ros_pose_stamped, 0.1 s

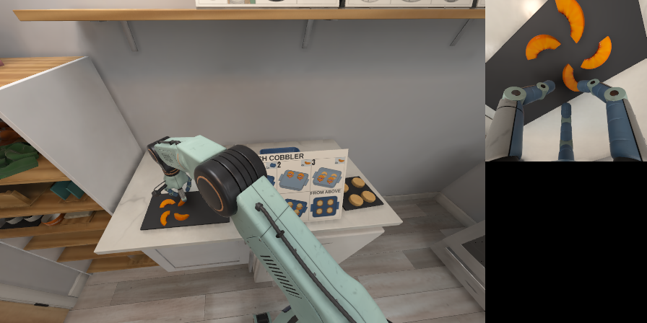R 489 427 61, 1 1 -100, 91 42 1, 41, tips 0 -29 147, 25 14 147, -24 14 147. Base. Camera 52 203 656, 72 -7 -69, -9 -100 0
pose: {position: {x: 0.4895, y: 0.4272, z: 0.0612}, orientation: {x: 0.537, y: 0.843, z: 0.005, w: 0.002}}
gripper: {position: 0.0410}
thumb: {thumb_x: 0.0000, thumb_y: -0.0286, thumb_z: 0.1466}
index: {index_x: 0.0249, index_y: 0.0144, index_z: 0.1465}
middle: {middle_x: -0.0242, middle_y: 0.0143, middle_z: 0.1466}
base: {forward: 0.0000, left: 0.0000, turn_left: 0.000}

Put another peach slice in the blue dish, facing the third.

pose: {position: {x: 0.4895, y: 0.4277, z: 0.0551}, orientation: {x: 0.541, y: 0.841, z: 0.005, w: 0.002}}
gripper: {position: 0.0406}
middle: {middle_x: -0.0242, middle_y: 0.0144, middle_z: 0.1465}
base: {forward: 0.0001, left: -0.0001, turn_left: 0.000}
